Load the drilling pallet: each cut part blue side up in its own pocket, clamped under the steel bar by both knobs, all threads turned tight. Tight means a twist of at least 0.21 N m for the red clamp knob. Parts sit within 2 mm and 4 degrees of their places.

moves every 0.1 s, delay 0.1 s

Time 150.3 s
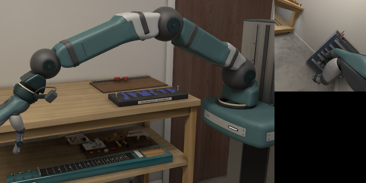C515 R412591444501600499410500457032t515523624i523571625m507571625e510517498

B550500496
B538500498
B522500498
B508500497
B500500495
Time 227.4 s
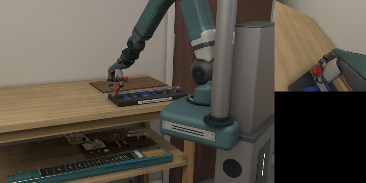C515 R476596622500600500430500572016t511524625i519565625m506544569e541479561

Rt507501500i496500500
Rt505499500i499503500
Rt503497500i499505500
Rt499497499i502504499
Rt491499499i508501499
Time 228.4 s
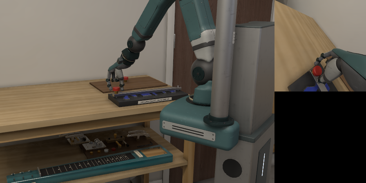C515 R476596622500600500430501572009t498528625i533561625m506544569e541479561

Rt507509499i495491498
Rt507505500i495494499
Rt508504500i495495498
Rt509503500i494496498
Rt510503499i493497498
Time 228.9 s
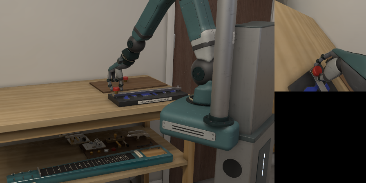C515 R476596622500600500430500572007t501529625i529560625m506544569e541479561

Rt512504499i492497498
Rt513505499i492496498
Rt513506499i492495498
Rt512508498i494494498
hold
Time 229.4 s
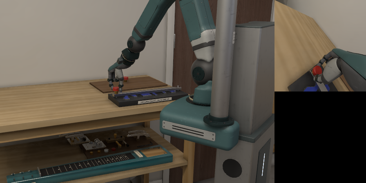C515 R476596622500600500430500572016t512524625i517565625m506544569e541479561

Rt506499499i498502500
Rt504496500i499504500
Rt501496500i499504500
Rt494498500i505503500
Rt486502500i513499500
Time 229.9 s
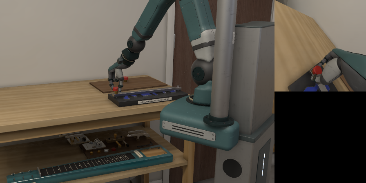C515 R476596622500600500430501572022t516520625i516569625m506544569e541479561

Rt482507500i517494500
Rt485509500i513492500
Rt493509499i505491499
Rt502510499i498491498
Rt507510499i495490498
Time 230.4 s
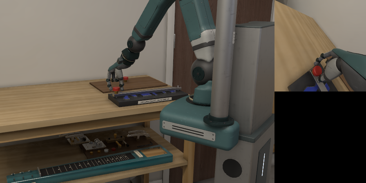C515 R476596622500600500430501572006t498530624i532559625m506544569e541479561

Rt508505500
Ri496495499
Rt508503500i494496498
Rt510503500i493497498
Rt511503499i492497498
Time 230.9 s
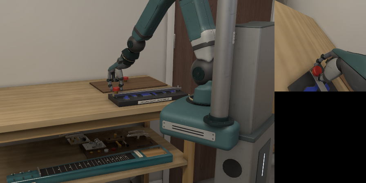C515 R476596622500600500430500572008t502529625i528560625m506544569e541479561

Rt513504499i492496498
Rt513505499i492495498
Rt513507499i493494498
hold
Rt507500500i497501500
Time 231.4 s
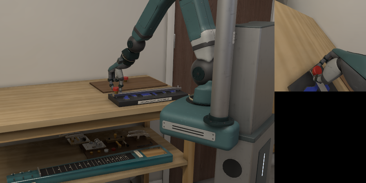C515 R476596622500600500430500572016t513524625i516565625m506544569e541479561

Rt504497499i498504500
Rt504496499i499505499
Rt497497499i502503499
Rt489500500i510500500
Rt482505500i516495500
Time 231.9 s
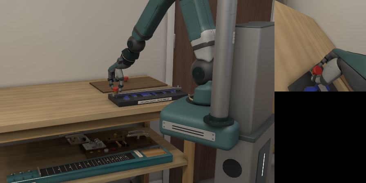C515 R476596622500600500430501572022t514520624i518569625m506544569e541479561

Rt483508500i516492500
Rt490509500i509492500
Rt499510500i501491499
Rt505510500i495491499
Rt507509499i494491498
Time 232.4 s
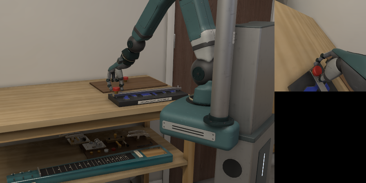C515 R476596622500600500430501572006t499530625i532559625m506544569e541479561

Rt508505500i495494499
Rt508504500i495495498
Rt510503500i494496498
Rt511503499i493497497
Rt512504499i492497498
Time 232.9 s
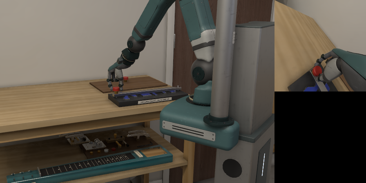C515 R476596622500600500430500572010t503528625i527561625m506544569e541479561

Rt513505499i492496498
Rt512506498i492494498
Rt511508498i494493498
Rt509508498
Rt505499500i498502500
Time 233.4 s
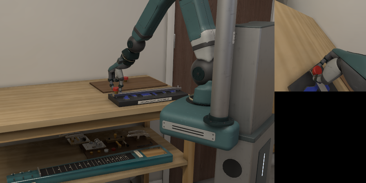C515 R476596622500600500430501572016t514524625i516565625m506544569e541479561

Rt504496500i499505500
Rt501496500i501505500
R500500500t493498500i507502500
Rt485503500i514497500
Rt482507500i517493500
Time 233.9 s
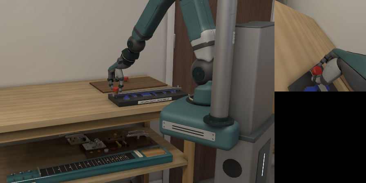C515 R476596622500600500430501572021t510520625i522569625m506544569e541479561

Rt486509500i511492500
Rt495509499i504492499
Rt503510499i497491498
Rt507510499i494490498
Rt507505500i495494499
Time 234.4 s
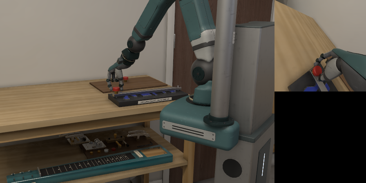C515 R476596622500600500430501572005t499531624i531559625m506544569e541479561

Rt508504500
Rt509503500i495496498
Rt510503499i493496497
Rt511503499i492497497
Rt513504499i492496498
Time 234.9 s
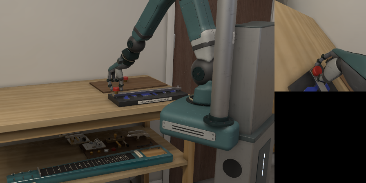C515 R476596622500600500430501572012t505526624i524563625m506544569e541479561

Rt513506499i492495498
Rt512507498i493494498
Rt510508498
Rt506500500i497501500
Rt504497500i498504500
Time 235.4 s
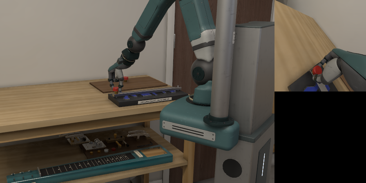C515 R476596622500600500430501572016t515523625i515565625m506544569e541479561

Rt503496500i499504500
Rt496497500i504503500
Rt488501500i512499500
Rt482506500i517495500
Rt484509500i515492500
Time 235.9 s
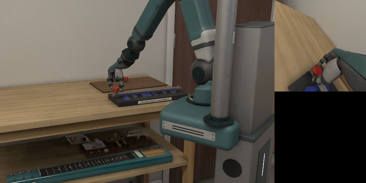C515 R476596622500600500430501572019t506521625i525568625m506544569e541479561

Rt492509500i507492500
Rt501509500i500491499
Rt507510499i495490498
Rt508506499i495493498
Rt507505500
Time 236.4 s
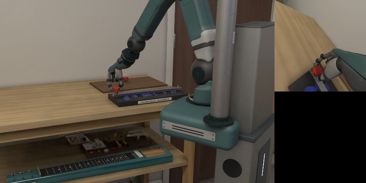C515 R476596622500600500430501572006t500530625i531559625m506544569e541479561

Rt507505500i495495498
Rt507505500i495495498
Rt508505499i495496498
Rt509504499i495496498
Rt510504499i495496498
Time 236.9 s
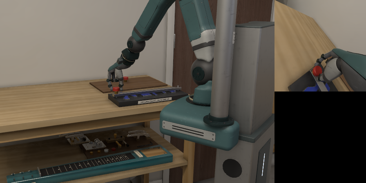C515 R476596622500600500430501572009t501528624i528561625m506544569e541479561

Ri495495498
Rt509506499
Rt503500500i498501500
Rt501498500i500503500
Rt500496501i502505500
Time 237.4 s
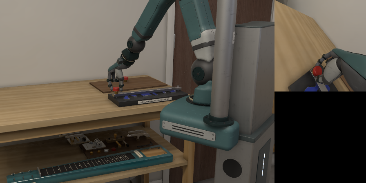C515 R476596622500600500430500572014t505525624i525564625m506544569e541479561

Rt499498500i503503499
Rt496500500i505500500
Rt493504500i506496500
Rt493505500i506495500
Rt496506500i503495500
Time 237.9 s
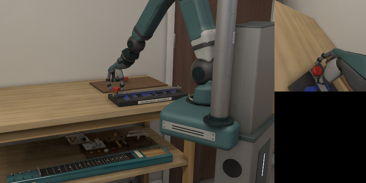C515 R476596622500600500430501572014t498525625i532564625m506544569e541479561

Rt501507500i499494499
Rt506509500i496492499
Rt507509499i494491498
Rt508505500i496494499
hold
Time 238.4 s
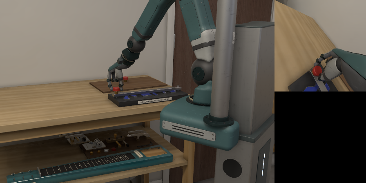C515 R476596622500600500430501572005t499531624i531558625m506544569e541479561

Ri496495498
hold
Rt507504500
hold
Rt508504500i497495498
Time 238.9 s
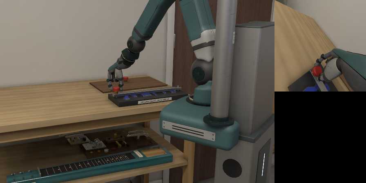C515 R476596622500600500430500572006t500530624i529559625m506544569e541479561

hold
Ri496495498
Rt501499500i501502500
Rt499496500i503504500
Rt498497500
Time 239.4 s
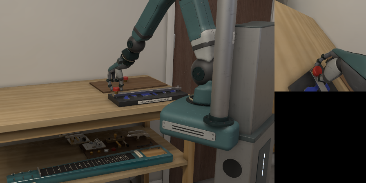C515 R476596622500600500430501572009t500528624i530561625m506544569e541479561

Ri503502500
Rt498501500i503500500
Rt497502500i502499500
Rt499503500i501498500
Rt501504500i498496500
Rt505507500i496493499
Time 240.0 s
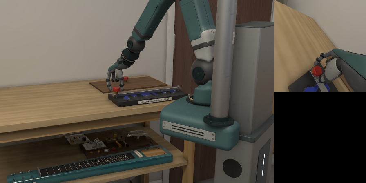C515 R476596622500600500430501572010t497528624i534562625m506544569e541479561

Rt507508500i494491498
Rt508505501i495494499
hold
Rt507505500
hold
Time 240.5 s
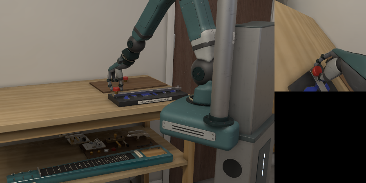C515 R476596622500600500430501572006t500531625i530559625m506544569e541479561

Rt507505500
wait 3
Rt507504500
Rt506506500
Rt503502500i499498499
Rt499498500i502503499
Rt499496500i503504500
Rt502494500i499506500
Rt509492500i493508500
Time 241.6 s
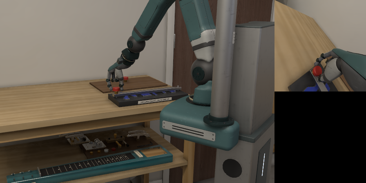C515 R476596622500600500430501572011t499527624i532563625m506544569e541479561

Rt514493500i487507500
Rt515495500i486505500
Rt499501500i500500501m500500501
Rt503501500i496503500m500499505
Rt502501500i497502500
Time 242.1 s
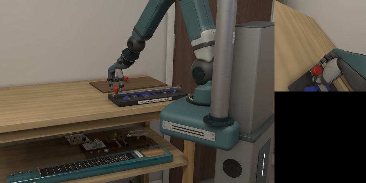C515 R476596622500600500430501572020t510522624i521569626m506544570e541479561

R500499501t505497500i495505500m500500504
R500492501i497504500
R500484503t501496500i499505500
R497479514500502500500t501496500i499504500
R493479530500504501500
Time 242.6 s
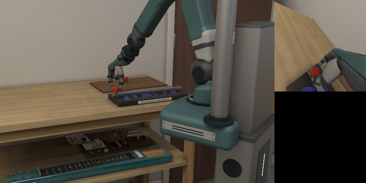C515 R476591625500600500431500572027t515518624i515576625m506544574e543478560

R490485544500506500500
R491493551500506500500t500499500
R493498554501506500500
R495500556501507500500
R498500556501507500500
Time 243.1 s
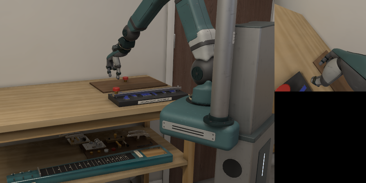C515 R472587650500600500439501579029t515516625i515577626m506544574e537484572

R501500557501507500500
R503500556501507500500
R505500556501507501500
R507500555501506500500
R509500555501506500500
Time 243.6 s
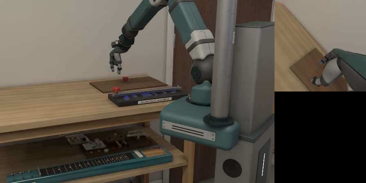C515 R474587678500600500449500586029t515516625i515577626m506544574e532494588

R511500556501506500500
R512501555501506501500
R514503553501506501500
R515507551501506500500
R513516540501504500500
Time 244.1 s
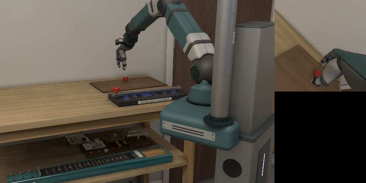C515 R481588706500600500459500591029t515516625i515577626m506544574e531510604

R509524525501503500500
R505519512
hold
hold
hold
